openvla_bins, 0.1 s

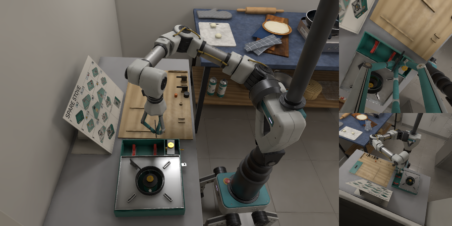R -57 79 999, -2 65 76, 100 -5 7, 0, tips 0 -8 199, 4 4 199, -4 4 199. Base. Camera 963, 4 -66 -75

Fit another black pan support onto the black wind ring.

121 144 115 128 139 140 13 128 128 128 128 128 128 128 128 128 128 128 128
